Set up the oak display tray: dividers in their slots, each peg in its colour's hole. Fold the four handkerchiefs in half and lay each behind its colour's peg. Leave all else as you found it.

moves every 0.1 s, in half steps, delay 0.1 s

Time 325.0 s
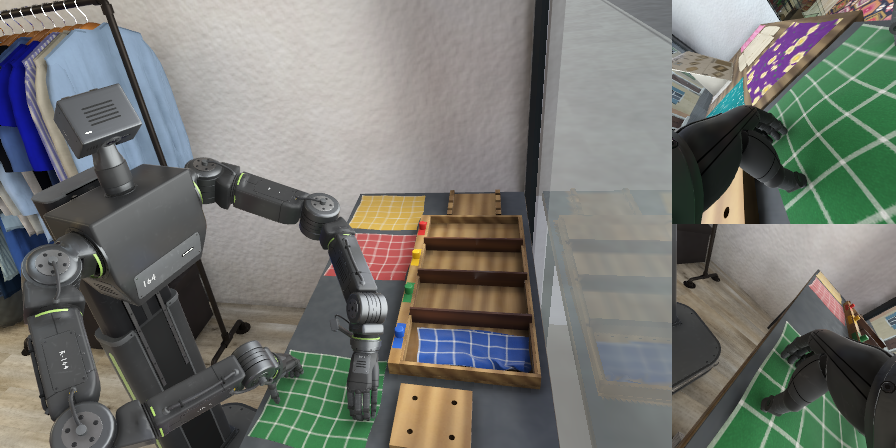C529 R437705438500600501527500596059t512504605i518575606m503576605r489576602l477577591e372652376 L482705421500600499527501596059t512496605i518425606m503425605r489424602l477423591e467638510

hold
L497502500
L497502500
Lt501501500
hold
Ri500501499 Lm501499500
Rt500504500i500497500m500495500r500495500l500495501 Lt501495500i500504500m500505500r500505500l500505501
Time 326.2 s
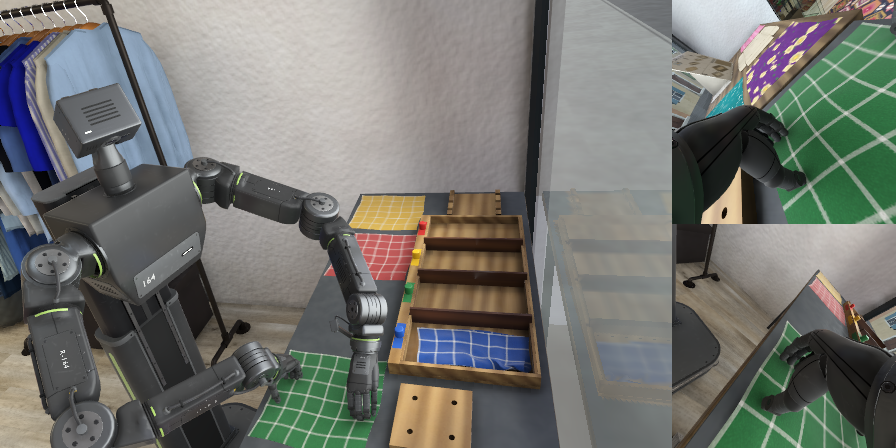C529 R437706438500600501527499596053t512506604i518570605m503572605r489568602l478568593e372652376 L481706421500600499527501596051t512493604i518430606m503429605r489432602l477432593e467637509

Rt500505500i500495500m500495500r500495500 Lt500495500i500504500m500505500r500505500
Rt500505500i500495500m500495500r500495500 Lt500495500i500504500m500505500r500505500
Rt500505500i500495500m500495500r500495500l500498499 Lt500495500i500505500m500505500r500505500l500502499
Rt500505500i500495500m500495500r500495500l500495500 Lt500495500i500505500m500505500r500505500l500505500
Rt500505500i500495500m500495500r500495500l500494500 Lt500495500i500505500m500505500r500505500l500506500
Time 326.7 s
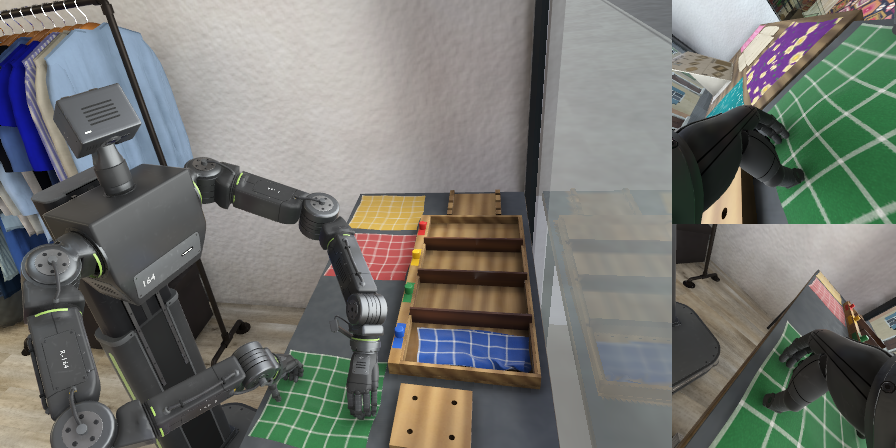C529 R437706438500600501527499596046t512509604i518567606m503567605r489560602l477567591e372652376 L481706421500600499527501596044t512490604i518434606m503433605r489440602l477433591e467637509

Rt500505500m500495500r500495500l500494500 Lt501495500i500506500m500505500r500505500l500506500
Rt500505500i500495500m500495500r500495500l500494500 Lt501495500i500507500m500505500r500505500l500506500
Rt500506500i500495500m500495500r500495500l500494500 Lt500495500i500507500m500506500r500505500l500506500
Ri500495500m500495500r500495500l500495500 Lt500495500i500508499m500506500r500505500l500505500
Rt500506500i500494500m500494500r500495500l500495500 Lt500495500i500503499m500506500r500505500l500505500
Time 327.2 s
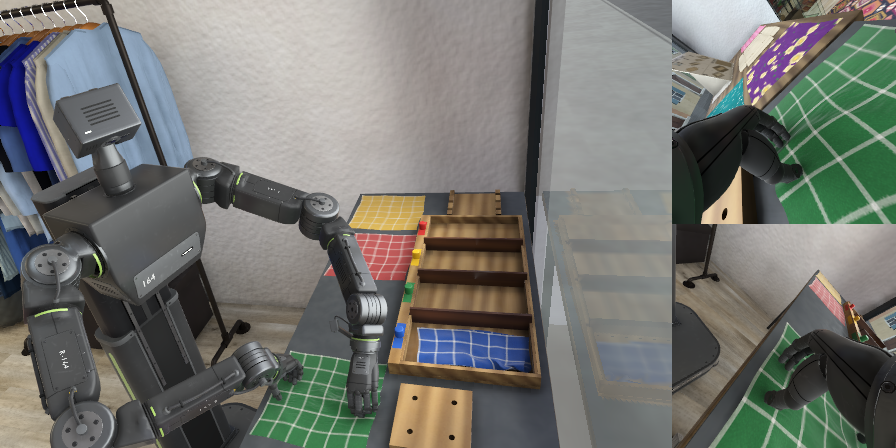C529 R437706438500600501527499596038t512513605i518565606m503562606r489552602l476558592e372652376 L481706421500600499527501596032t513484605i518438606m503441606r489448602l477442592e467637509

Rt500506500i500493500r500495500l500495500 Lt500495500m500506500r500505500l500505500
Rt500506500i500493500m500499500r500495500l500495500 Lt500495500m500506500r500505500l500505500
Rt500506499i500493499m500499499r500495500l500495500 Lt500494500m500506500r500505500l500505500
Rt501506500i500492499r500495500l501495500 Lt500493500m500506500r500505500l500505500
Rt501506500i500496499r500494500l501495500 Lt500492500m500506500r500505500l500505500
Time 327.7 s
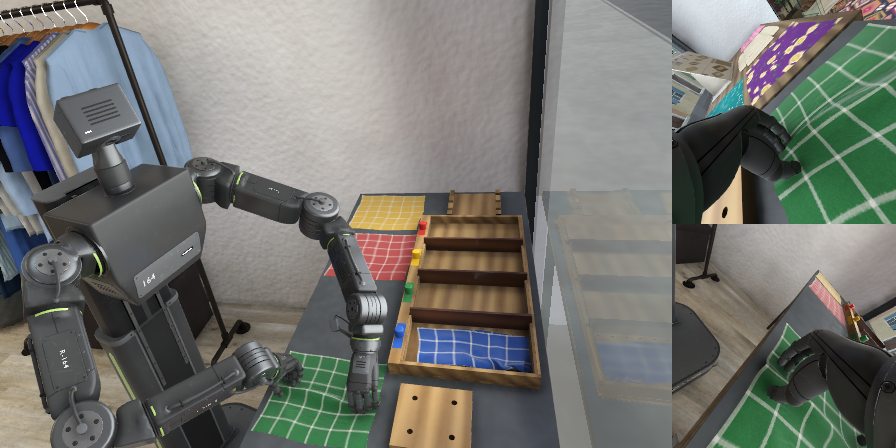C529 R437705438500600501527499596026t512521604i518560606m503560605r489544602l477550592e372652376 L482705422500600499527501596023t513481605i518440605m503449606r489455602l476450592e467637509

Rt500505500r500494500l500495500 Lt500497499m500506499r500506500l500505500
Rt500505500l500495500 Lm500506499r500505500l501505500
Rt500506500i500498500l500495500 Lm500506500l501505500
Rt500506500i500499500l500495500 Lm500505500l500505500
Rt500506500 Lm501506500l500504500
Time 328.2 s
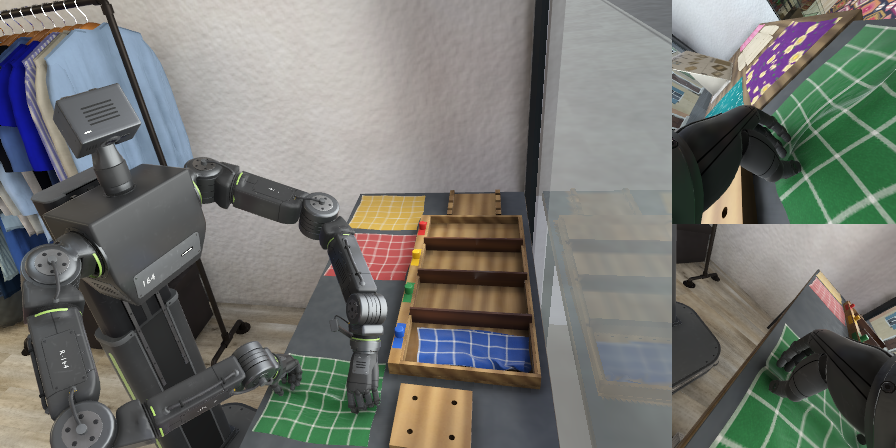C529 R437706438500600500527500596020t513526605i518558606m503560605r489539602l476542592e372652376 L481706421500600499527501596018t513479604i518440605m503458605r489462602l477458592e467637509

Rt500507499 Lt500493499i500503499m501501499r500493500l500495500
Rt500504499i500498500r500505500l500502500 Lt501489498i499505499m501501499
Rt500509497i500495499m500498500r500514500l501514500 Lt501490498i499505500m500501499r500495500
Rt501512496i500494498m500497499 Lt501492498i500504500m500502499l500499500
Ri500495499 Lt500494499m500503499r500501500l500501500
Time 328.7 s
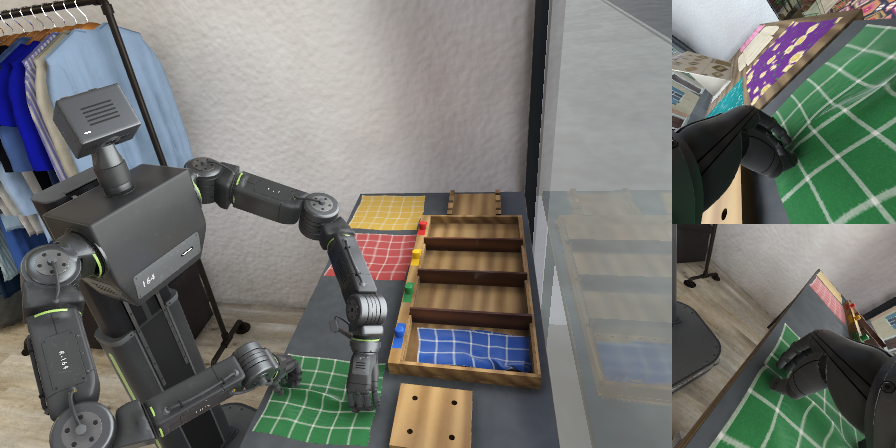C529 R437706438500600500527500596012t513531604i518553605m503558605r489550602l477551592e372652376 L481706421500600499527501596006t513471603i517445605m504459605r489455602l477454592e467637509

Rm500499500l500503500 Li500502499
Li500502499m500504499r500502500l500501500
Lt500494499i500502500l500501500
Rr500499500
Lt500494498m500505499r500501500l500502500
Lt500493498i500502500r500502500
hold
Ll501502500
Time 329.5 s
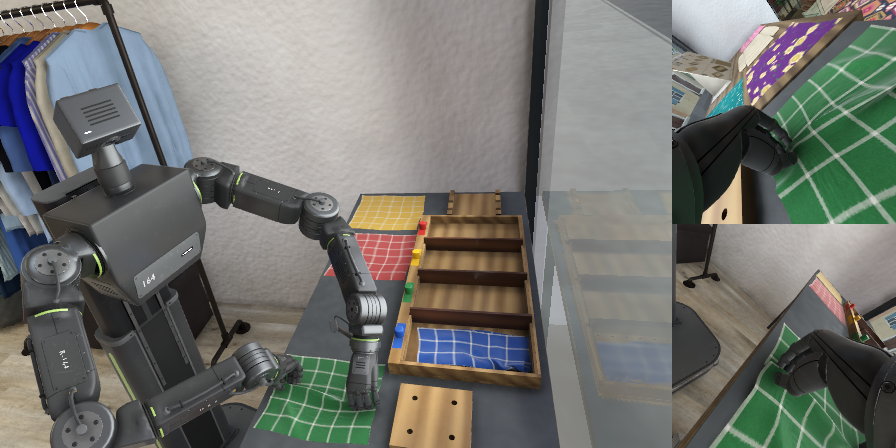C529 R437706438500600501527499596004t513537602i518551604m503557605r489552602l477554592e372652376 L481706421500600499527501596002t514470604i518450604m503460606r489459602l477458592e467637509

Lm501505498r500501500
Lt500492497
hold
hold
Lt500492498i500501500
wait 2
Lr500501500
Ll500501500
hold
Lt500494498m501502499r500498500l499499500
R499500502 L500502503t499497499i500501500m501497499r500494500l499494500
R498500503 Lt499505500i500496501m501491499r500487500l499484501
Lt499502501i500499501m500492500r500493500l500491500
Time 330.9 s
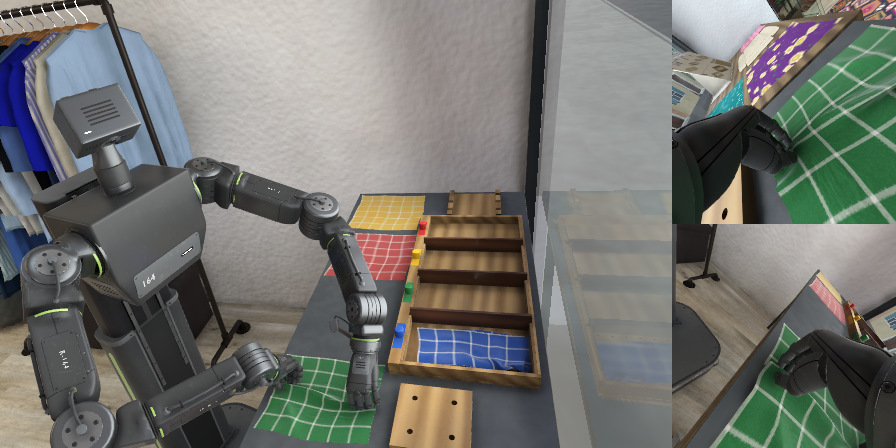C529 R437706438500600501527499596004t513537602i518551604m503557605r489552602l477554592e372652376 L482706421500600499527501596001t514468604i518451605m503458605r489457602l476455592e467637509

R499498504 Lt498509501i500495501m500487501r501493500l501493499
Lt498515501i500488501m500486501r501492500l501492499
Lt498518500i500486500m500486500r500492500
Rm500499500 Lt499516500i500487500m500490500r500492500l500493500
Lt500511499i500491499m500494499l500496500
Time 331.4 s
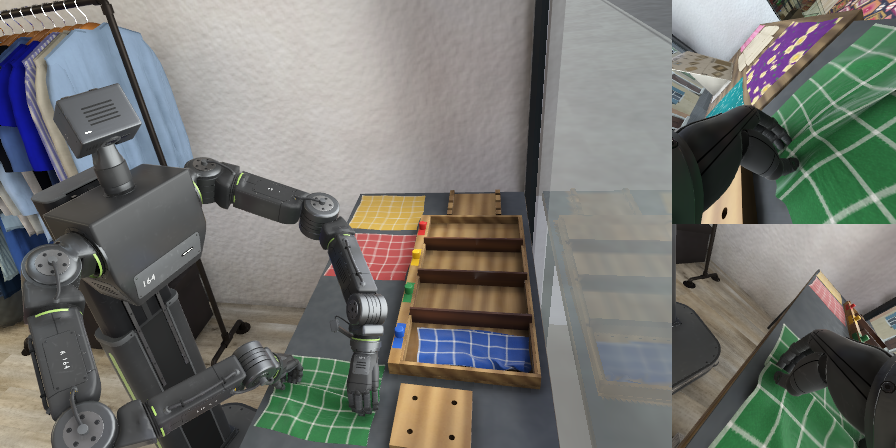C529 R437706438500600501527500596004t514538602i518551605m503557605r489552602l477554592e372652376 L482706421500600499527501596030t512482604i517439605m504439605r490443602l477440592e467637509

Lt500509500i500494500m500496500r500495500l500496500
Rt500502500l500499500 Lt500509499i500498500r500495500l500495500
Li500502501m500500501
Ri500499500 Lt501498500i500501500r500501500l500501500
Ri500498500r500499500 Lt501488501i500504500m500501500r500503500l500503500
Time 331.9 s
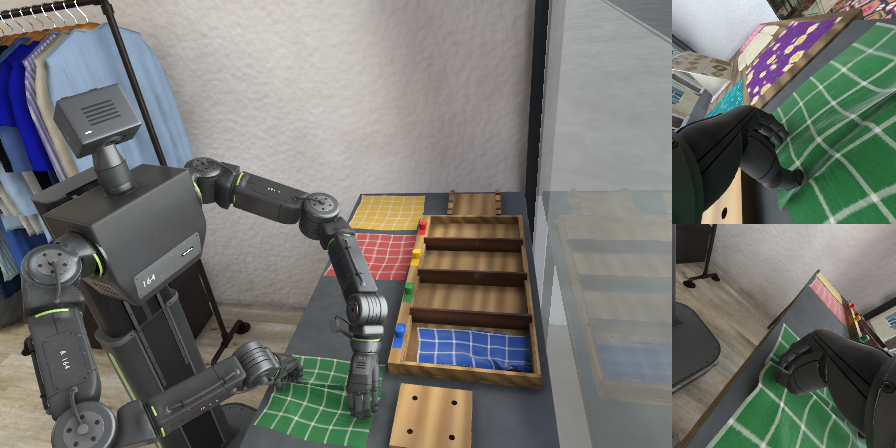C529 R437706438500600501527500596003t514539602i518552605m503556605r489552602l477553592e372652376 L482706421500600499527501596047t512493603i517433605m504435605r490436602l477434592e467637509

Rt500502499i500498499m500499500 Lt501485500i500505499m500502499
Ri500498499l500499500
Lt500491499m500502500r500501500l500501500
L497500500t500496499r500502500l500503500
Lt500498500r500503500
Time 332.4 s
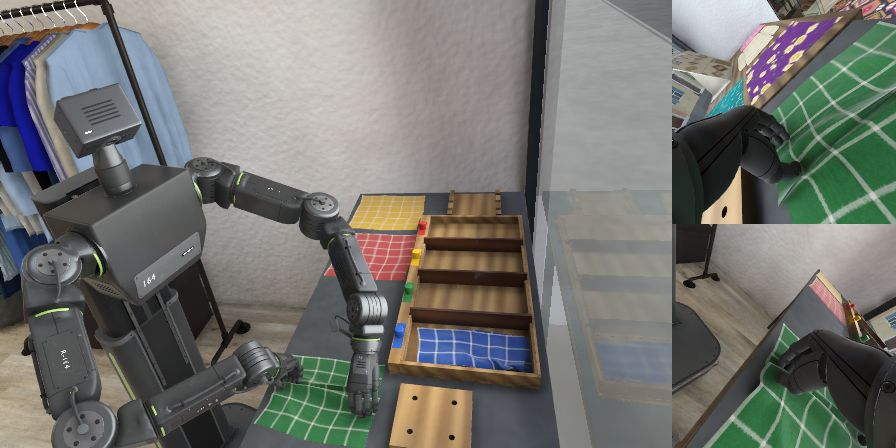C529 R437706438500600500527500596002t514539602i518551604m503555605r489551602l477552592e372652376 L482706422500600499527501596031t513481604i517438604m504437605r490439602l476437592e467637509

Lm500501500l500503500
Lt500501501i500500501
Lt500502501r500501500
R497498500 L499498502r500501500
R497496500 L499496502t500501500m500501500r500502500l501501500
R497492500 L499494502
R498490499 L499490502t500501500l500501500
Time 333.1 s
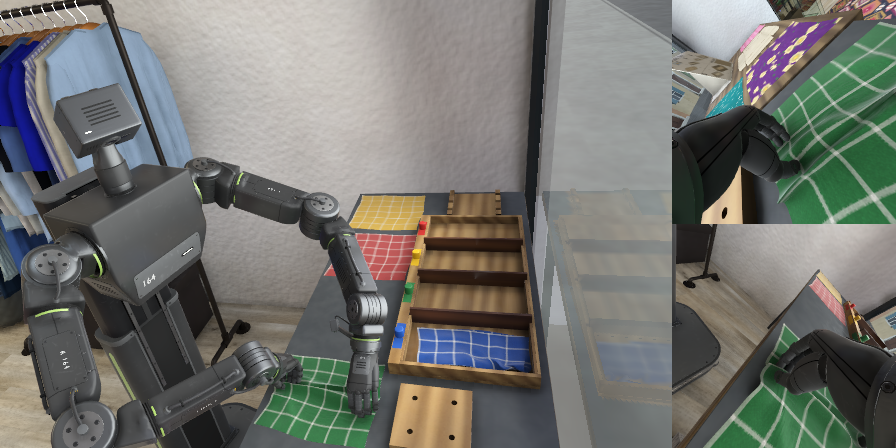C529 R437705438500600501527500596002t514539602i518551604m503555605r489551602l477552592e372652376 L482706421500600499527501596029t513480604i517438605m504438605r490443602l477441592e468637510

R498490499 L499488502t500503501i500499500m500499501r500497500l500497500
R498490499 L498488503t500505501i500497500m500497501r500492500l500493500
R498490499 L498488503t500506500i500497500m500496500r500491500l500492500
R498488499 L499488504l500494500
R498488499 L499488504t500503500i500498500m500498500r500497500l500496500
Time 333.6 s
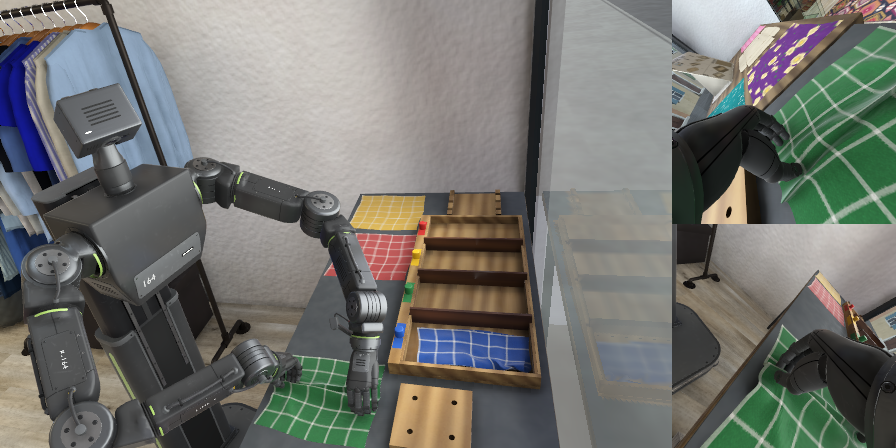C529 R437704438500600501527500596002t514539602i518551604m503555605r489551602l477552592e372651375 L482704422500600499527501596038t512485605i517435605m503436605r490436602l477434592e468636510

R497488500 L499488504t500502500m500498500r500498500
R497488500 L498488506
R498488499 L500490507t500501500i500499500r500498500l500499500
R498490499 L500490507m500499500r500499500
R498490499 L500492507t500501500i500499500r500499500l500499500
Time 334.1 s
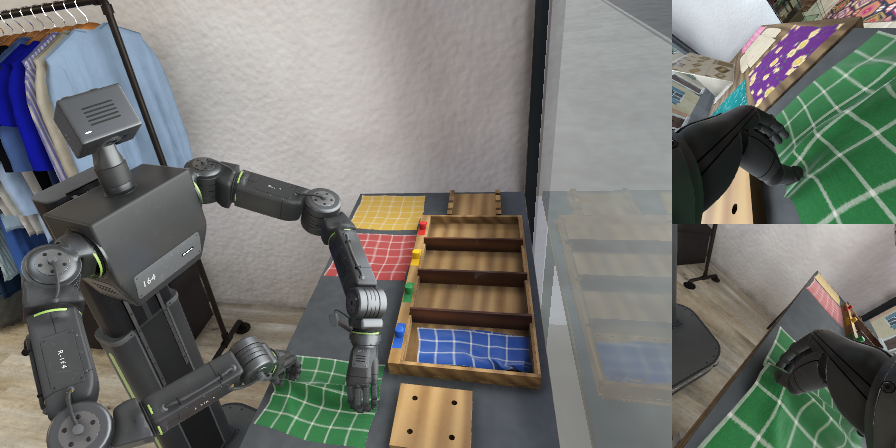C529 R437701438500600501527500596002t514539602i518551604m503555605r489551602l477552592e372650374 L482702422500600499527501596042t512488605i517433605m503433605r490433602l477431592e469635512

R498492499 L500492507
hold
R497496500
hold
hold
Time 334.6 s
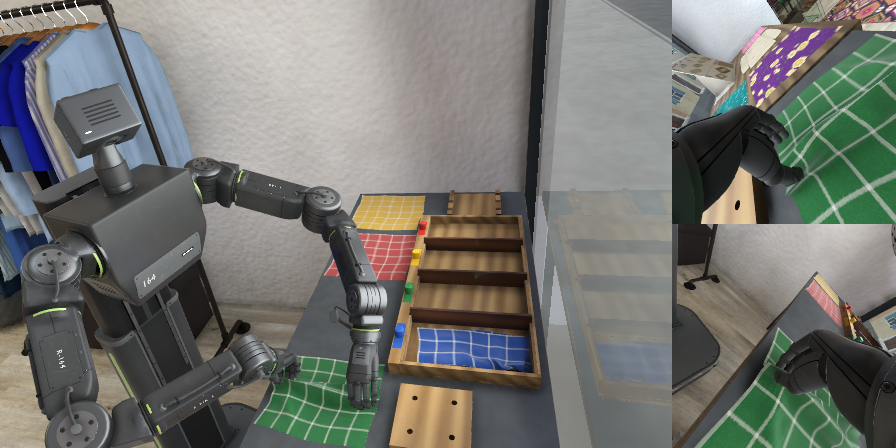C529 R437700437500600501527500596002t514539602i518551604m503555605r489551602l477552592e372650374 L482701423500600499527501596043t512489605i518433605m503433605r490432602l477430592e469634513

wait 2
R499496502 L498496503t500501500i500499500m500499500r500499500l500499500
R499492502 Lt500502500i500498500m500498500r500498500l500498500
R499488502
R499486502 L498496503t500502500i500498500m500498500r500498500l500499500
R499484502 L498494503
R497484500 L499494504t500502500i500498500m500498500r500498500l500498500
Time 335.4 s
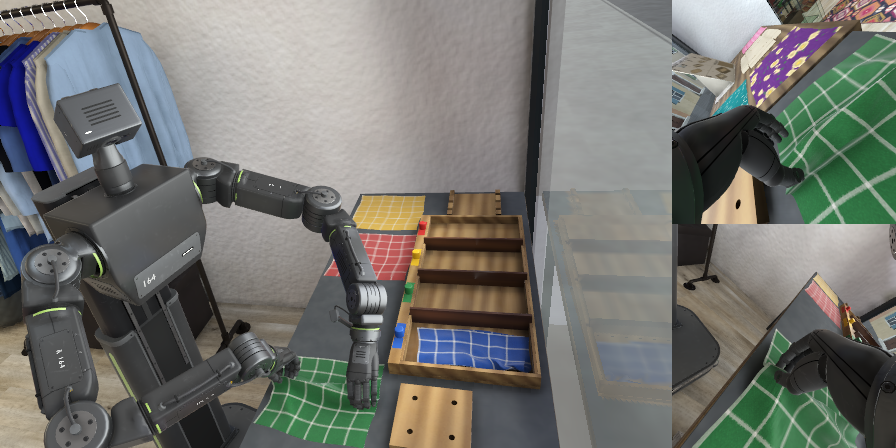C529 R437699437500600501527500596002t514539602i518551604m503555605r489551602l477552592e372649374 L482700424500600499527501596048t512491605i518430605m503430605r490430602l477428592e469634513

R497482500 L499494504
R497482500 Lt500502500i500498500m500498500r500498500
R499480502 L498494503l501499500
R499482502 L498494503t500502500i500498500m500498500r500498500
R499482502e506488495 L496494505r500499500l500499500
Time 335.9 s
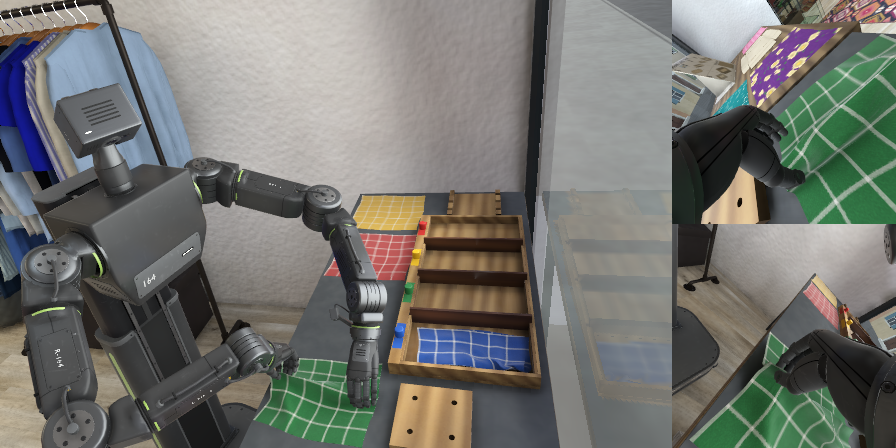C529 R437695437500600500527500596002t513539602i518551604m503555605r489551602l477552592e372648373 L482700424500600499527501596052t512493605i518428605m503428605r490427602l477426592e470634514

R498484503 Lt500502500r500499500l500499500
R498484503 L499496504m500499500
R498488503 L499496504
R499492502
hold
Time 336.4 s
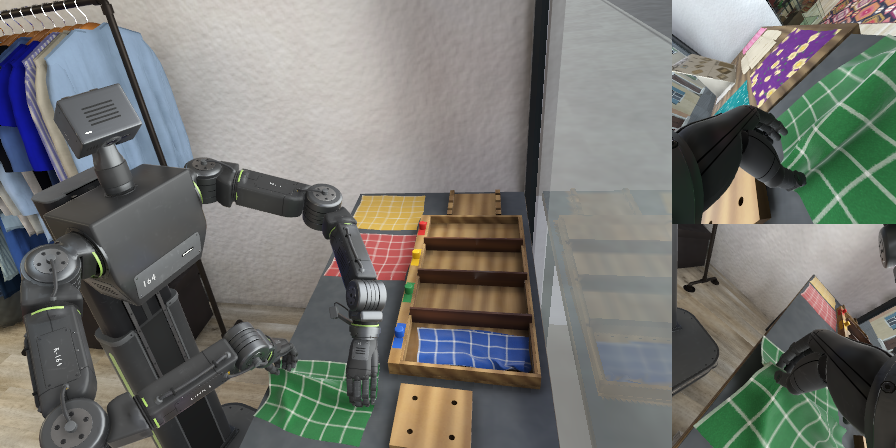C529 R437692438500600500527500596002t513539602i518551604m503555605r489551602l477552592e373646372 L482699425500600499527501596056t512495605i518427605m503426605r490426602l477424592e470633515

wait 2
L497500500i500499500
L496504502r500499500l500499500
L493506503
L493508503t500501500i500499500m500499500r500499500
L492508504
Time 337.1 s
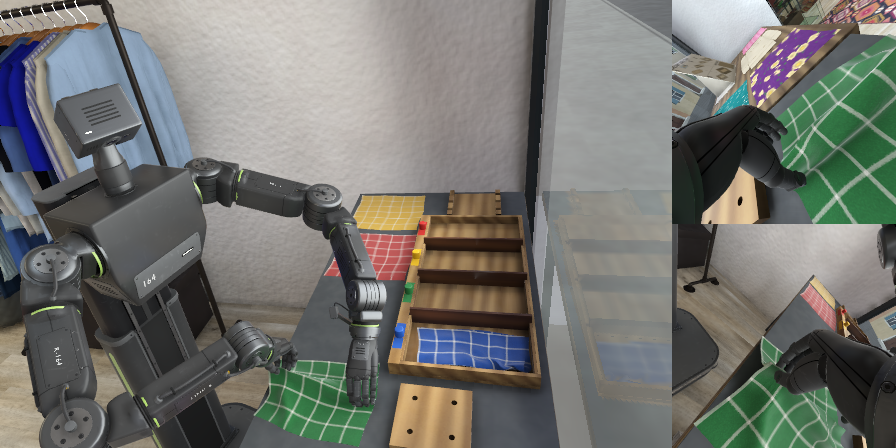C529 R437692438500600501527500596002t513539602i518551604m503555605r489551602l477552592e373646372 L482700425500600499527501596056t512495605i518426605m503426605r489426602l477424591e470634515

L492510504i500499500m500499500r500499500l500499500
L492512504
L493512503t501501500i500499500m500499500r500499500l500499499
L494512501
L494512501t500501500l500499500
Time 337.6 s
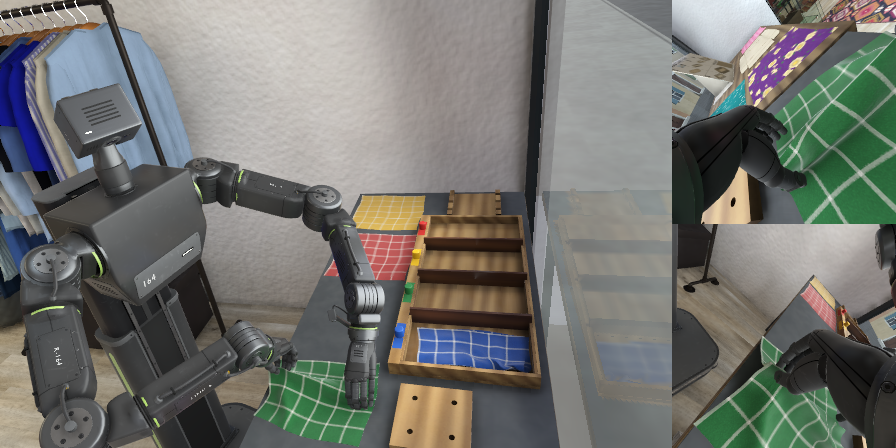C529 R437692438500600501527500596002t513539602i518551604m503555605r489551602l477552592e373646372 L481702425500600499527501596058t513496605i518425606m503425605r489425602l477424591e469635515

L496512502l500501501
L497512500
L497512500l500499500
L497510500l500499499
L497510500
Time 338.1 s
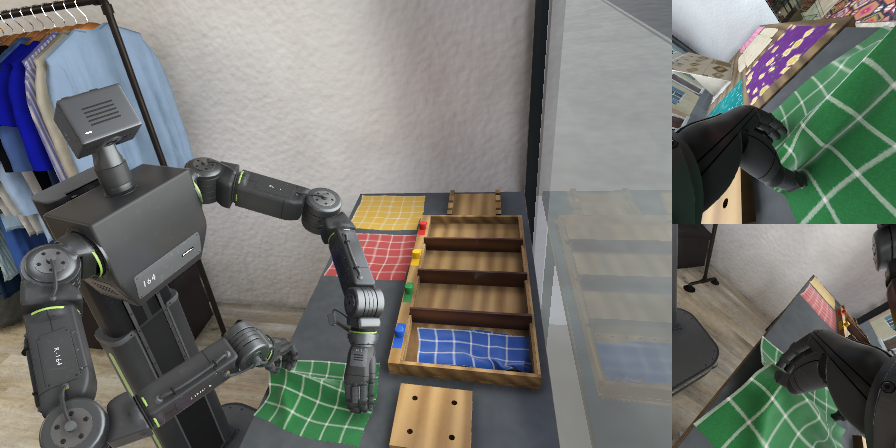C529 R437692438500600501527500596002t513539602i518551604m503555605r489551602l477552592e373646372 L481705425500600499527501596059t513497605i518425606m503425605r489424602l477424591e468637514

L499508502t500502500i500498500m500498500r500498500l500497499
hold
Lt500504500i500497500m500496500r500497500l499495498
hold
Lt500506500i500498500m500496501r500497500l500498499
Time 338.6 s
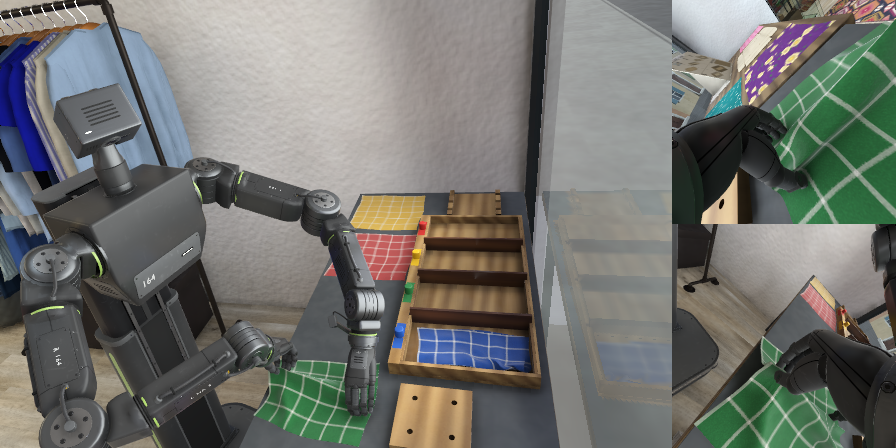C529 R437692437500600501527500596002t513539602i518551604m503555605r489551602l477552592e373646372 L480706425500600499527501596063t513497605i518422606m503422605r489422602l477421590e468637514

R499498502 Lt500507499i500498500m500495500r500497500l500497499
L498504503t500509499i500497500m500494500r500497500l500496498
Lt500508499i500497500m500493500r500497500l500496498
Lt500507499i500497500m500492500r500497500l500496498
L499504502499500502500t500506499i500498500m500491500
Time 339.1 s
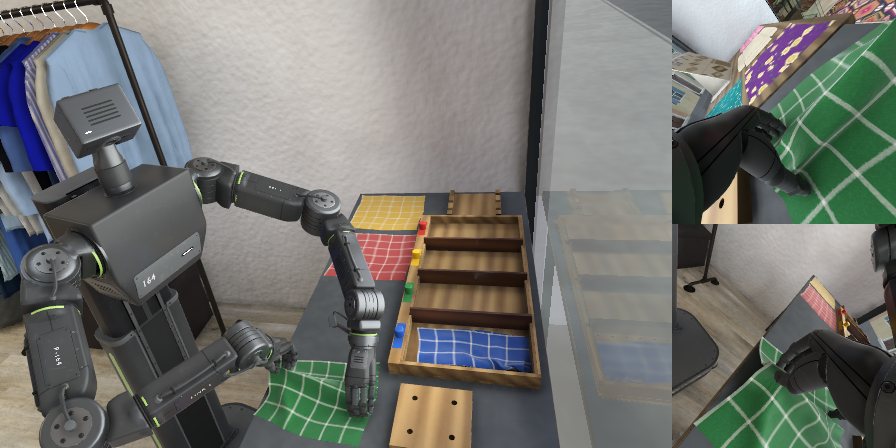C529 R437692438500600500527500596002t513539602i518551604m503555605r489551602l477552592e373646372 L481706425500600499527501596075t513506604i518418606m503419605r489417602l477420590e468637514

Lt500505498i500497499m500490499r500497500l499495498
Li500498500m500489500
L497502500t500503499i500497500m500490499r500497500l499497498
Li500498500m500491499r500497500l500498499
Lt500499501
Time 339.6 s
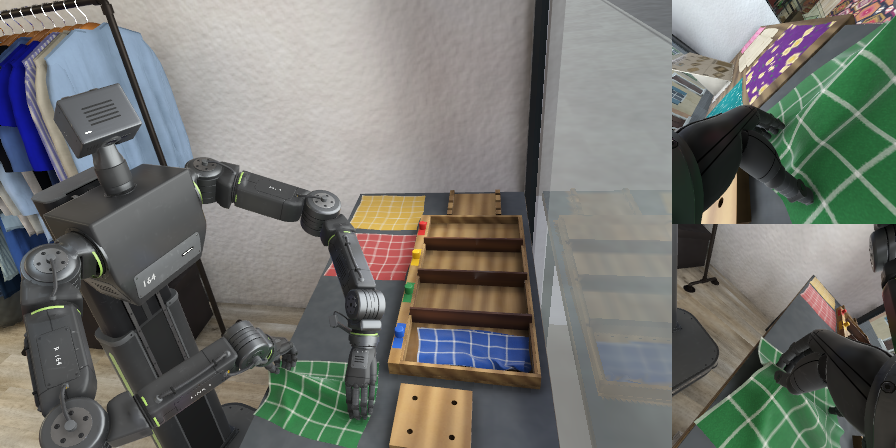C529 R437692438500600500527500596002t513539602i518551604m503555605r489551602l477552592e373646372 L481706425499600498527502596081t512512603i518413605m503411605r489413603l476415587e468638514

L497502500t501500500i500498499m500494499r500498500l500498499
Lt501499500i500498499m500501500
Li500497499m500505501
Lm500506501
Lt501498501i499500500m500505501
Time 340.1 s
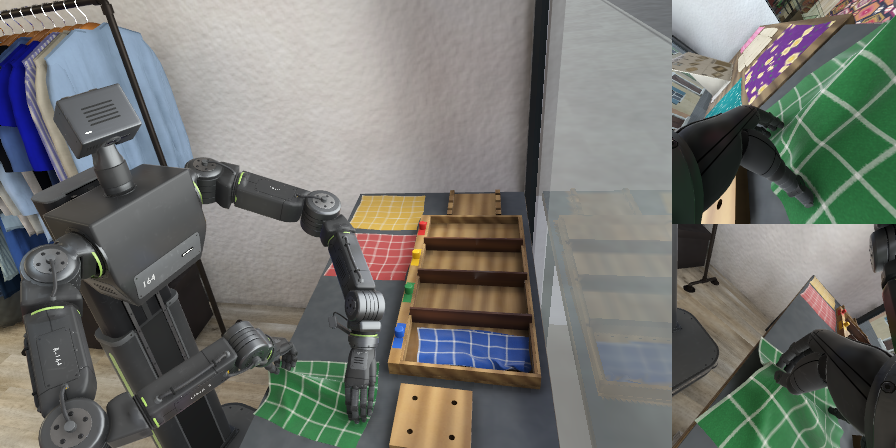C529 R437692437500600501527500596002t513539602i518551604m503555605r489551602l477552592e373646372 L480706425499600499527502596081t512512602i518410604m503406604r489410602l476412586e468638514

Li500501500m500505501
Lm500506501
Lt501497501
Lm500506501
Lt502496501
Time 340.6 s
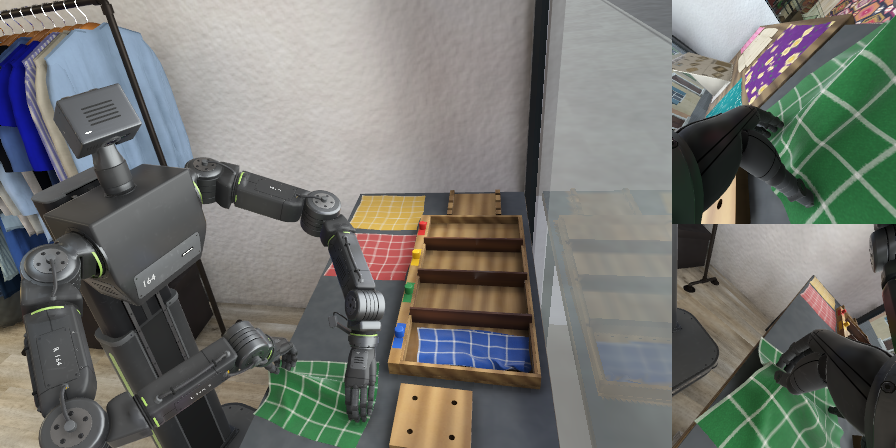C529 R437692438500600501527500596002t513539602i518551604m503555605r489551602l477552592e373646372 L480706425499600498527502596081t512512603i518411604m503409604r489410602l476412586e468638514

Lm500506502
hold
Lt501496502m500506502
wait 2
Lm500506501
hold
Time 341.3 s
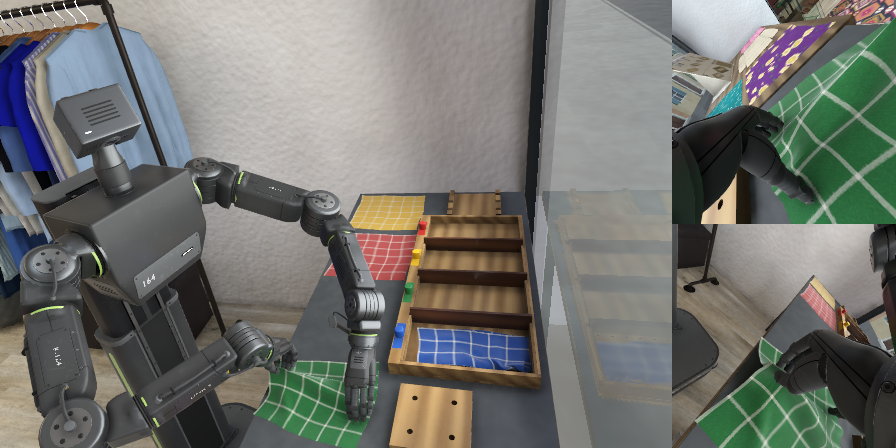C529 R437692438500600501527500596002t513539602i518551604m503555605r489551602l477552592e373646372 L480706425499600498527502596081t513510603i518411604m503410605r489410602l476412586e468638514

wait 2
L500498503t500496501
L498492503503500500500i500503501m500506500r500502500l500502501e505486496
L498484503t500494502i500509502m500504500r500508500l500505503e506482499
L495478504t499491502i500512502m500503500r500511500l500508504
L492476501t499491502i500510501m500502500
L490478500t500500499i500500499m500501500r500500499l501500500
L492484501t500500499i500498500m500504500r500500499l501500500
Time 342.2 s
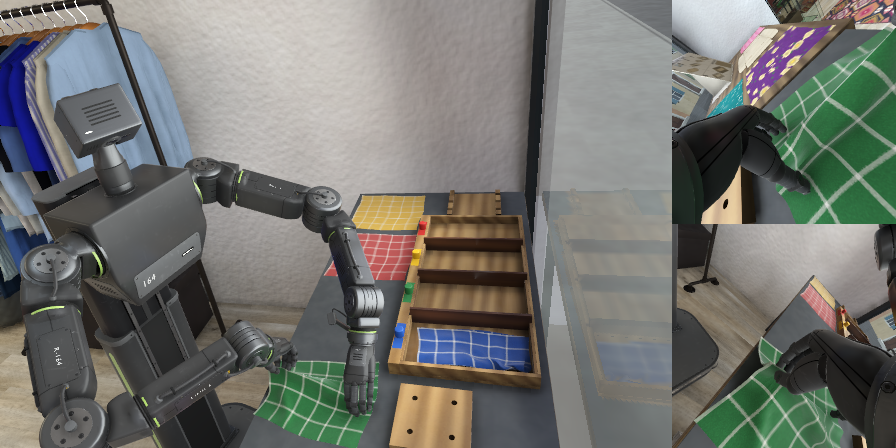C529 R437692438500600501527500596002t513539602i518551604m503555605r489551602l477552592e373646372 L480703425499600499527501596068t512500606i518423606m503416606r489421602l476420590e469635515

L492488501i500501500m500504500r500503500l500502501
L493494503t500497500i500504500m500504500l500504502
L490496503t500497500m500504500r500506500l500504502
L490498503t500497500i500504500m500504500l500504501
L490500503t500495500i500505500m500507500r500505500l500505501
